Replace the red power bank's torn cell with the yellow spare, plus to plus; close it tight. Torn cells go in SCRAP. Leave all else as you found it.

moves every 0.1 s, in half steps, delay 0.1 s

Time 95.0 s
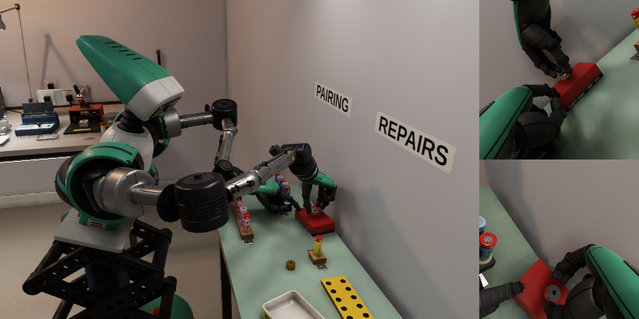C522 R553636485500600500583500556032t515523624i523570625m507570625r490540566l479539559e482584403 L528648494540592499408540498000t533422595i528390621m505460564r490462559l478462554e485591577

R502510501500518500500
hold
Li498514504
hold
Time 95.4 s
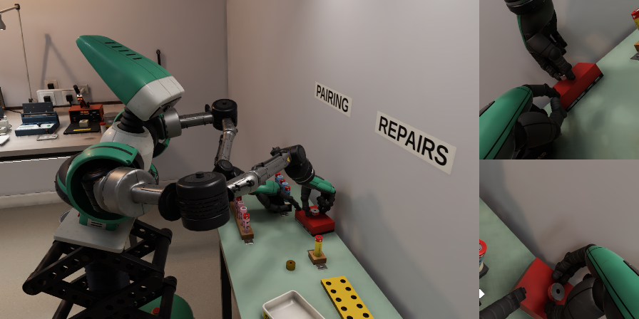C522 R553638485500600501590500544032t515523624i523570625m507570625r490540566l479539559e483584404 L528648494540592500408540498000t533422595i529390621m505460564r490462559l478462554e485591577

Rt500503500i500499500m500498500
R499498502t500505500i500496500m500495500
R497498501t500505500
R497500501499500502500t500505500i500496500m500495500
Rt500504500i500496500m500495500
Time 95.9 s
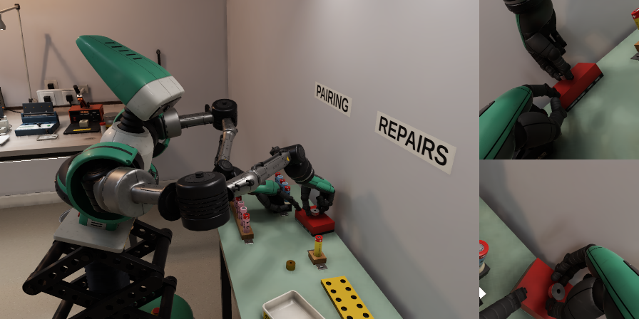C522 R553638485500600501590500544023t515528624i523567625m507566625r490540566l479539559e482584404 L528648494540592500408540498000t533422595i529390621m505460564r490462559l478462554e485591577

R502500501t500504500i500496500m500495500 Li497514505
Rt500499500i500496500m500500499
Ri500496500m500501499
Ri500496500 Li497515504
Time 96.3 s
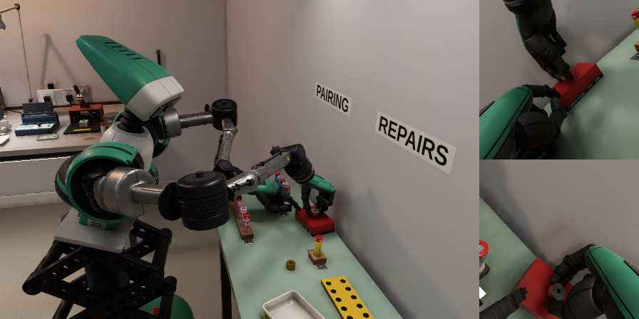C522 R553638485499600500590500544020t515529625i524562625m507564625r490540566l479539559e483584404 L528648494540592499408540498000t533422595i529390622m505460564r490462559l478462554e485591577

Ri500495500
Rt500504499i500499500m500499500
Rt501509498i499498499m500497499r500500498l500501499 Li497513504
Rt501508498r500500497l500500497
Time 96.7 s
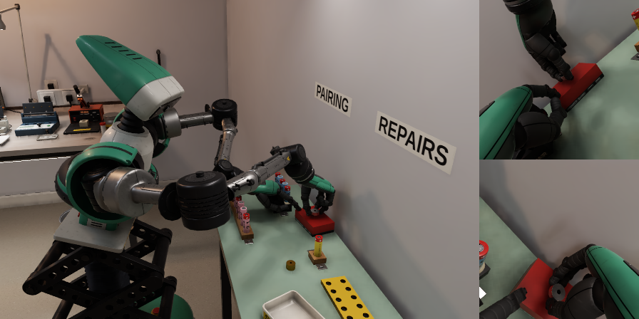C522 R553638486499600501590500544018t515529624i524560626m507565625r490540566l479539559e483584404 L528648494540592499408540498000t533422595i529390622m505460564r490462559l478462554e485591577

Rt501508498i499497498m499497499l501500497 Li498513503
R500500500500492500500t500508498i500495498m499496499r500500497l501500497
R500498500500482500500t500509498r500500497l501501498 Li498513503
R500496500500474500500l500500498 Li497514504
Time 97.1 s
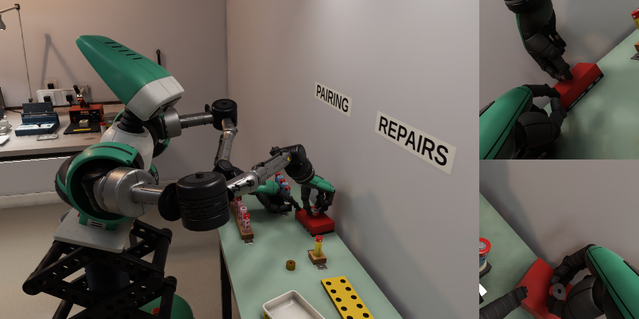C522 R552638485499600500588500548016t515531624i524560625m506564625r490540562l479539556e483584404 L528648494540592499408540498000t533422595i529390621m505460564r490462559l478462554e485591577

R500496500500470500500m500495498r500500497l500500498
R500498500500480500500t501509498i499495499l500500498
hold
Rr500501497l500501498
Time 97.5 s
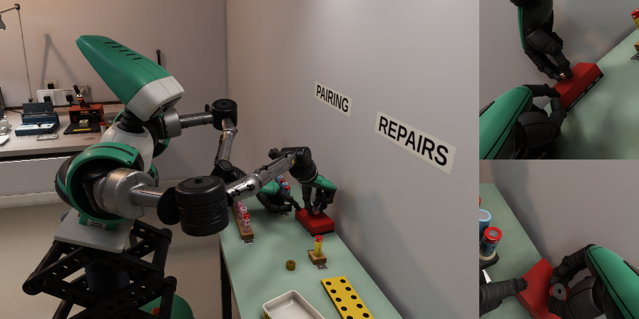C522 R552637485500600500579500562016t515531624i524559625m506564625r491540559l479539553e482586402 L528648494540592500408540498000t533422595i529390621m505460564r490462559l478462554e485591577

hold
hold
R502496501r499501499l500501499
R502490501e499490502
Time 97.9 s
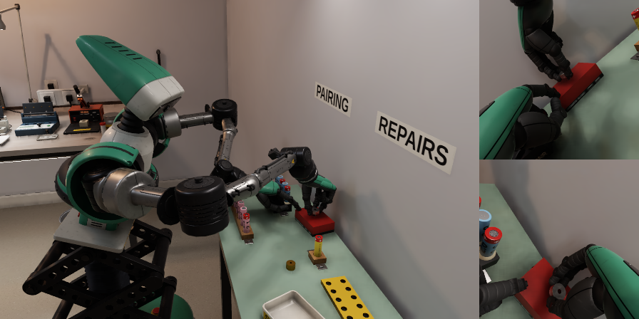C522 R552637485500600500579500561016t515531624i524559625m506564625r491541557l479540552e482586402 L528648494540592500408540498000t533422595i529390621m505460564r490462559l478462554e485591577

R499480502e497484501
R496472498500498500500r500502499l500501500
R478482480499486502500
R458496456499474502500 L498510504
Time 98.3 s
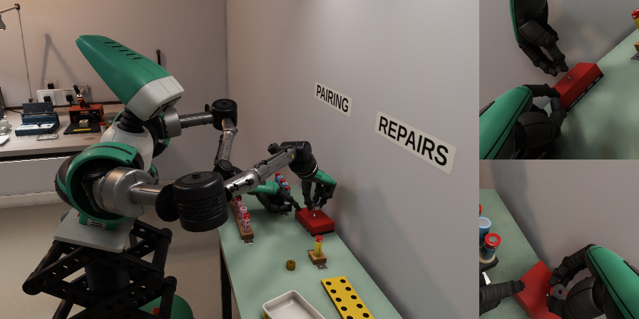C522 R551632485500600500578500563015t515531624i524558625m506564625r490542556l478542551e482583402 L528648494540592499408540498000t533422595i529390621m505460564r490462559l478462554e485591577

R445506445501468503500t500510497i499497499m500494498 L498496504
R443506444502466501500t500511497i499496499 L498478504
R442506446502466501500t501513496i499496498m500493497 L504452500498498506500
R442504446501466503500i499495498 L512434496492496508500i499509502e494470504
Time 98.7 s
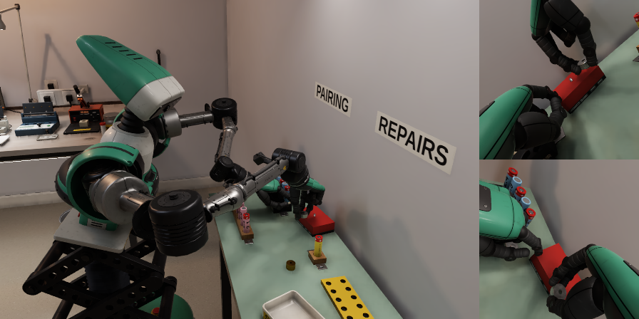C522 R540633473500600500561499579015t515531624i524558625m506564625r490543556l478542551e473587391 L528644494538593500408538498000t533422595i526401625m505460564r490462559l478462554e485590578

R441504445499466502500 L528444490483492510500i502493498
R441506445499466502500 L541464485475488513500i503487496
R451522451501472503500 L546482482470488516500i502486496
R463540463501478503500 L548488483470488516500
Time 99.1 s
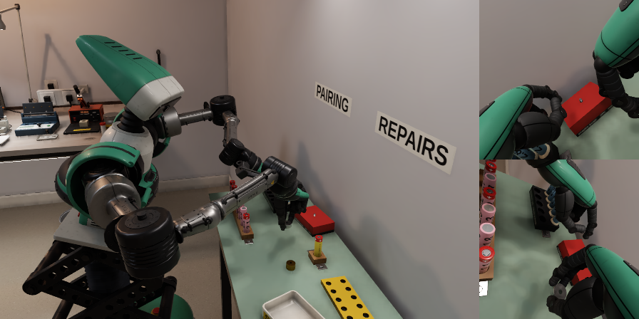C522 R528634461501600500540499592014t515532624i524558625m506564625r490543556l478542551e461591381 L535634491531595489405529487000t533422595i528395623m505460564r490462559l478462554e484587578

R478552480499486502500 L547492485470486514500i500497499
R492554494e494506498 L546490482470486514500e505512489
R498544499 L548490483470488514500e505510489
R500528500 L546492484470488514500
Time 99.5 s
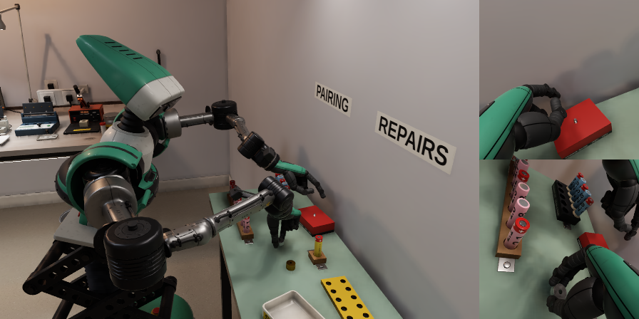C522 R524645458500600500532500595014t515532624i524558625m506564625r490543556l478542551e456594378 L545632487521593470405513472000t533422595i528390621m505460564r490462559l478462554e485591577

R500516500 L536496487476490512500
R500508500 L528494490482492508500
L515498495490494504500
Rt499512497i499496499
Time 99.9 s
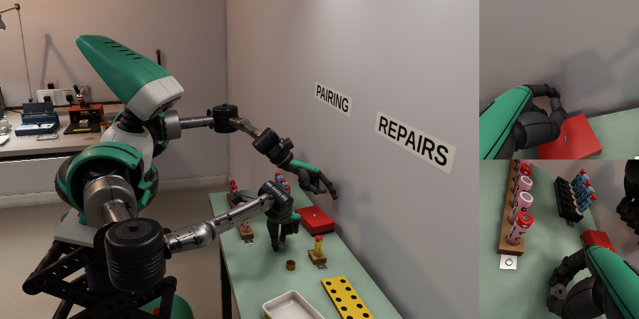C522 R524647458500600500532500595014t515532624i524558625m506564625r490543556l478542551e456595378 L552631483517589457407500464000t533422595i528390621m505460564r490462559l478462554e486594574

L502500501
hold
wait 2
Lt500501501
Lt499513514i499501501m500501510
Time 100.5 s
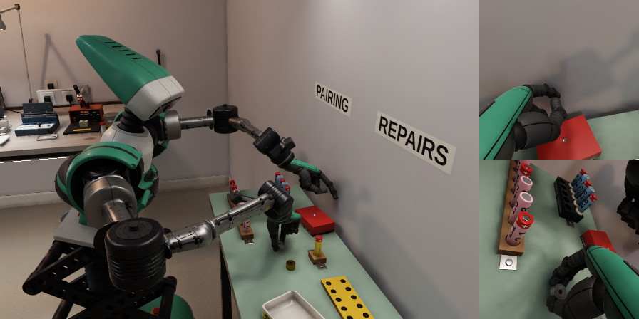C522 R524647458500600500532500595014t515531624i524558625m506564625r490543556l478542551e456595378 L552631483517588456407500464000t533422595i528390621m505460564r490462559l478462554e486594574

Lt494538528i497502502m500492537r500500502l501500501
Lt488565530i496507504m500464556r500499503l501500502
Lt486574516i496505503m500442549r500498506l501499504
Lt488550503i498502501m499447525
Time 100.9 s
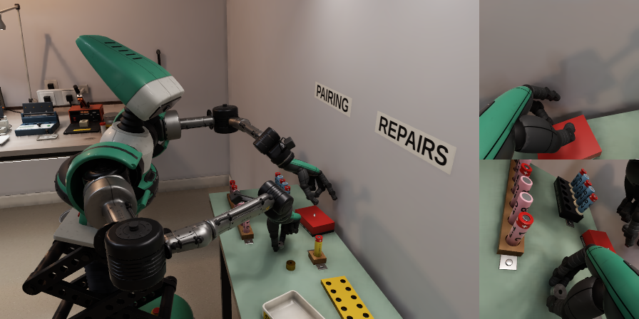C522 R524647458500600500532500595014t515531624i524558625m506564625r490543556l478542551e456595378 L552631483517588456407500464035t526469626i525393624m504443612r490462561l479462556e486594574

Lt492531495m502468505l500499503
Lm501483500
Lr500499501
Lr500499501
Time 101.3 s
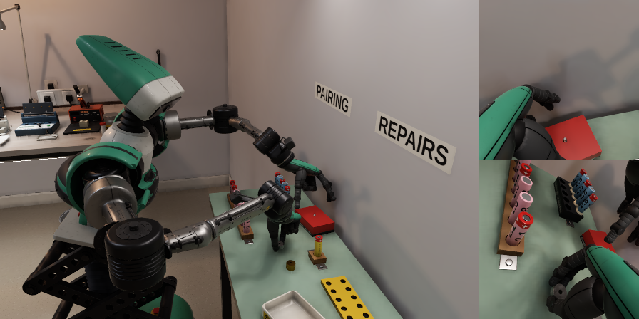C522 R524647458500600500532500595014t515531624i524558625m506564625r490543556l478542551e456595378 L552631483517588456407500464096t516511623i524395624m506397626r490461565l478461559e486594574

hold
Rt499510497i499498499m500494498 Lt500493502i500503501m500502500r500500501
Rt500503499i500499499m500498499 Li500505501m500505500
Rt500499500i500501500m500501500 Li500505501
Rt500499500i500501500m500501500 Li500503500m500504500
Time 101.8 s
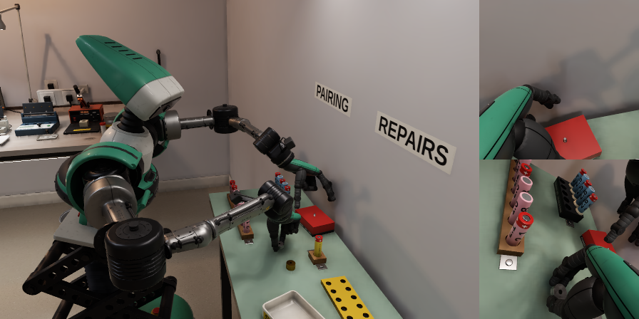C522 R524647458500600500532500595015t515531624i523558625m506564625r490543556l478542551e456595378 L552631484517588456407500464096t515508624i524398626m506396626r490460566l478461559e486594574

Rt500498500i500502500m500502500 Li500499499m500504500
Rt500497500i500503500m500502500 Li500497498
Rt500493500i500508500m500506500r500499501l500499501 Li500496498
Rt500491501i500512501m500508501r500499502l500500503 Li500496498
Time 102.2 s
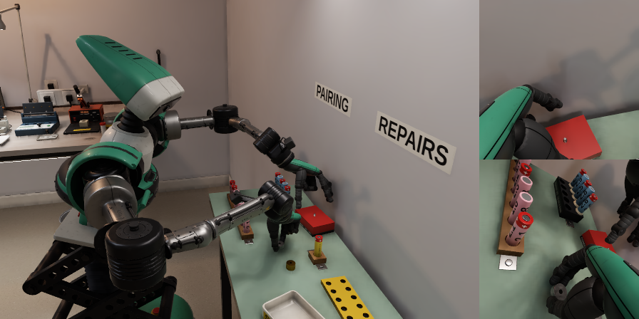C522 R524647458500600500532500595017t515530624i524560624m506566624r490543556l478542551e456595378 L552631484517588456407500464087t515505625i523405627m506401626r490460566l478461559e486594574

Rt500490501i500513501m500509501r500498506l500499504 Li501492498
Rt500490501i500512501m500508501r500499504l501497504 Lt500489502i500497500m500505500r500500499l501500499
Ri500510501m501506501r500499507l501498505 Lt500500499i501494498m500500499r500499500l501500500
Rt500496501i500505501m501502501r500499505l501499505 Li500500499r500499500
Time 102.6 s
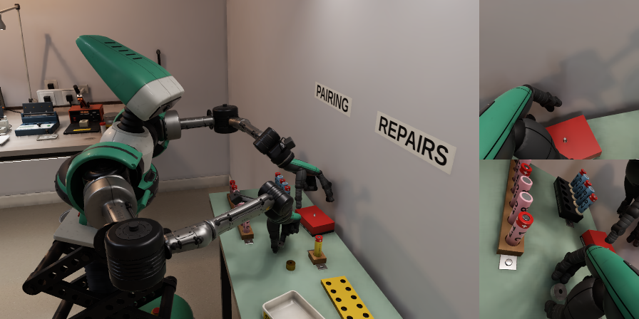C522 R524647458500600500532500595033t515523624i523570624m506573625r490541561l478540555e456595378 L552631483517588456407500464087t515503625i524401626m506403626r490460566l479461559e486594574

Rt500504500i500501501m500500501 Lt500496500i500501500m500502500
Rt500511499i500497500m500496500r500500499l500500499 Lt500502500i500502500m500499501r500501500
Rt501517497i500494500m500494499r500500497 Lm500499500r500501500
Ri500494499m500494498l501500497
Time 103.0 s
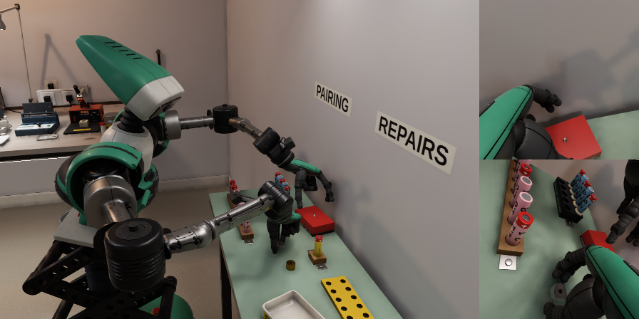C522 R524647458500600501532499595034t515524624i523572625m506574625r490540565l479539559e456595378 L552631483517588456407500464082t516500625i524402626m506404625r490459566l479461559e486594574

Ri500493499m500495499r500500497l501501497 L501504498
R498504495t499488502i501500500m500501501r500500502l500500502 L499522497
R498496495t498484503r500501503l500500502 L499542497
R499480497t498484502i500503501m500501501r500500504 L501546498
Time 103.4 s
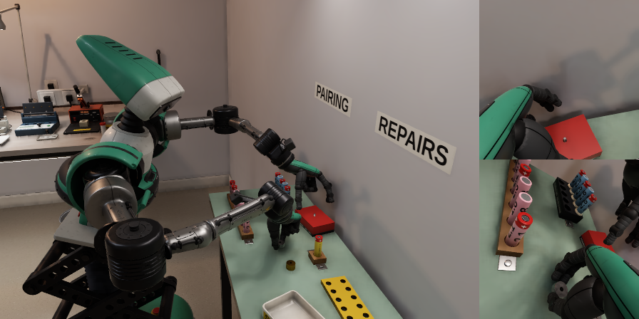C522 R524647458500600501532499595020t516534623i524568624m506569624r490540562l479540556e456595378 L552633483517588456407500464087t515504625i524402626m506402625r490460566l479461559e486595574

R500464500t500495501l500500502 L501540498e500512500
R499450502t500501499 L500534500
R499444502t501503500 L499528502
R500450500 L499518502
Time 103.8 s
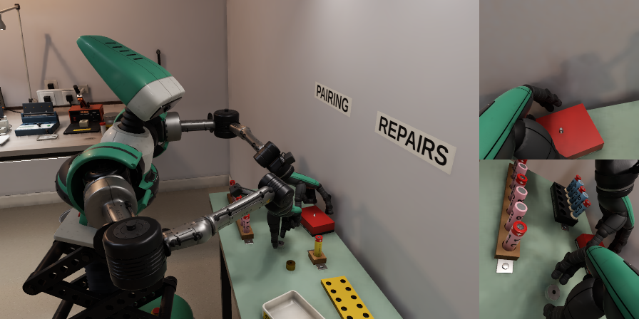C522 R524640457500600500532500595035t515521625i524571625m506570625r490540566l479539559e456594378 L553642483517588456407500464087t515504625i524402626m506402625r490460566l479461559e486599574

R500460500t500501500
R500478500
R500492500
hold
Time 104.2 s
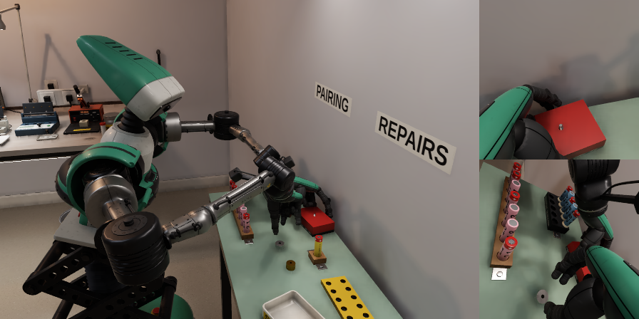C522 R524632457500600500532500595033t515523624i524571625m506570625r490540566l479539560e456592379 L553644483517588456407500464087t515504625i524402626m506402625r490460566l479461559e486600574

hold
hold
hold
R498498499
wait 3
Lt500497499i500504499m500506500
hold
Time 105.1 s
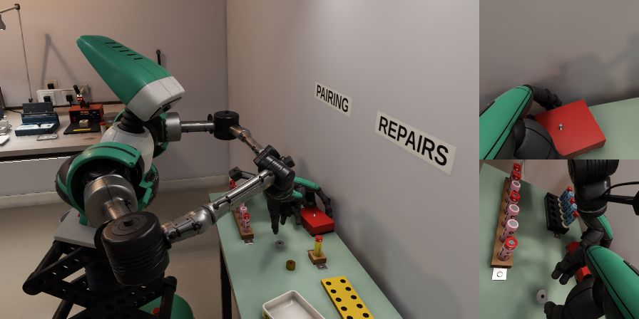C522 R524632457500600500532500595033t515523624i524571625m506570625r490540566l479539560e456592379 L553644483517588456407500464087t515504625i524402626m506402625r490460566l479461559e486600574

Lt500497500i500504500
Lt499495500i500506500m501505500
Lt500494500i500507500m501505500
Li500505500m500505500
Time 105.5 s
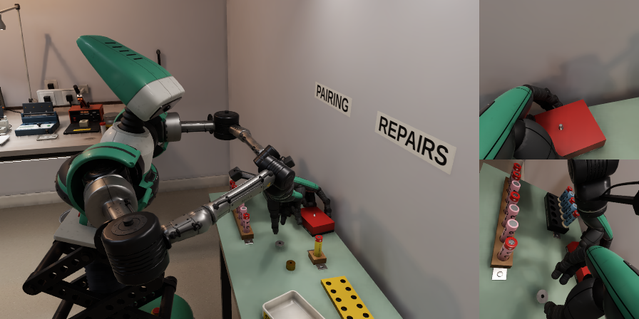C522 R524632457500600500532500595033t515523624i524571625m506570625r490540566l479539560e456592379 L553644483517588456407500464075t515499624i524409625m506409625r490460566l479461559e486600574

Lt500495500i500499500m500499500
Lt500495500m500498500
Lt500498500i500502500m500501500
Lt500493500i500506500m500506500r500499499l500500499
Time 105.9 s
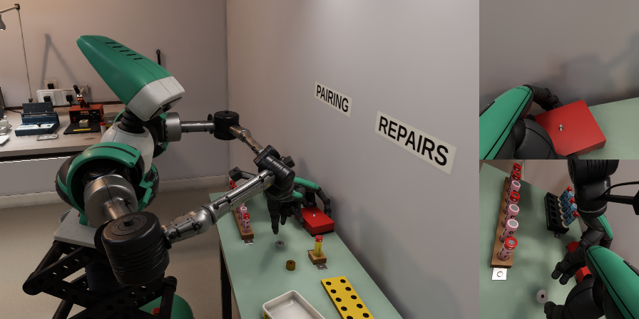C522 R524632457500600500532500595033t515523624i524571625m506570625r490540566l479539560e456592379 L552644483517588456407500464069t515493624i524409625m506409625r490460566l479461559e486600574

Lt500487500i500510501m500510500r500500497l500500497
Lt501482499i499510500m500510499
L498498499500504500500r500500497
L496498500500510500500t501481499i499510500m500509499r500500497l501499498
L494500500500514500500r500500497l501499498
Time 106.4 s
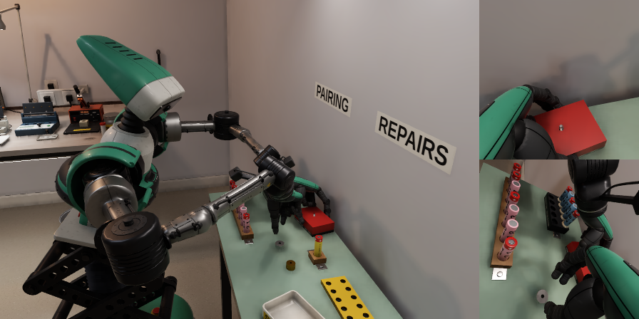C522 R524632457500600500532500595033t515523624i524571625m506570625r490540566l479539560e456592379 L553644483517588456406500465066t515493624i524412625m507412625r490460563l479461557e486600574

L491500501500518500500r500500497l501499498
L488498502500522500500r500500497l500500498
L488498502500520500500
L493498501500514500500r500499497l500500498
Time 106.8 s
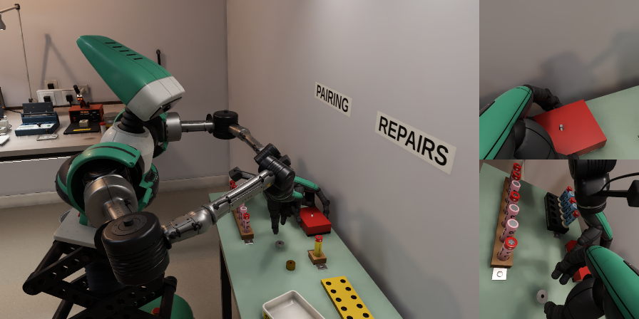C522 R524632457500600500532500595033t515523624i524571625m506570625r490540566l479539560e456592379 L551644483510588454403500477066t516493625i524412625m507412625r490460560l479460554e485601577

hold
L500500500
Lt500482499r499499499l500499499
hold
hold
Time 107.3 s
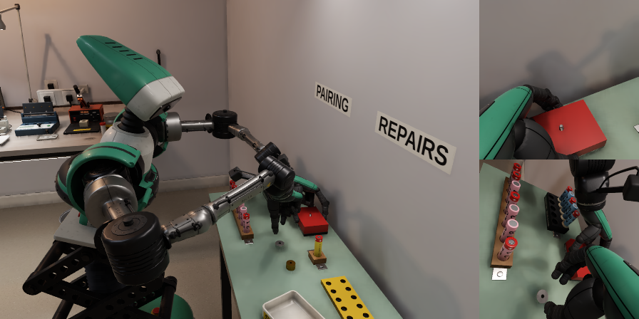C522 R524632457500600500532500595033t515523624i524571625m506570625r490540566l479539560e456592379 L550644483508588454401500483066t516493625i524412625m507412625r490459557l479459551e484601579

Rt500499500i500502500m500499500 Lr500498499l500499499
Rt500492502i499510502m499491494
Rt500481502i497519502m498481479
Rt500471500i495526500m499475460
Rt500476498i494522498m501483459
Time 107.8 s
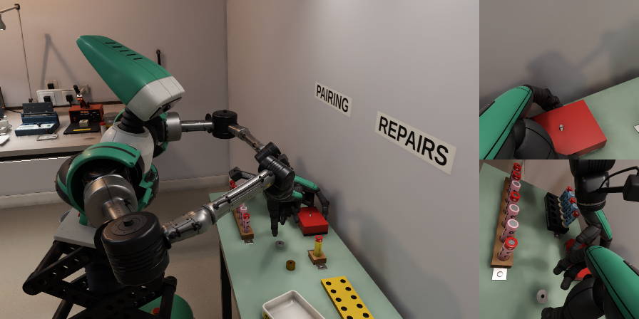C522 R524632457500600500532500595045t515510627i522585628m504555611r490540566l479539560e456592379 L550644483508588454401500483066t516493625i524412625m507412625r490457556l478458551e484601579

Rt500483496i494515496m501495475
Ri496508497m501498491
Rm500500495
hold
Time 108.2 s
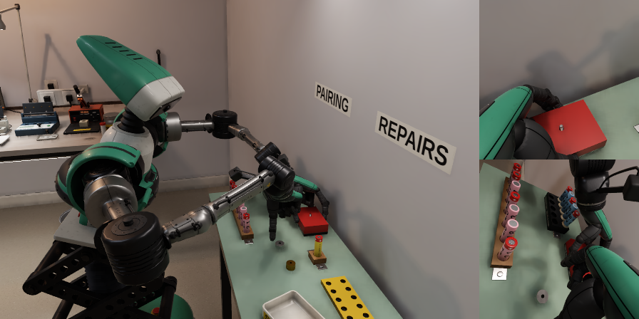C522 R524632457500600500532500595069t515489623i515602625m506544578r490540566l479539560e456592379 L550644483508588454401500483066t516493625i524412625m507412625r490457556l478458551e484601579

Rt500499500
hold
Rt500512502i500494501
Rt500518501i500489501
Rt500516501i500488501
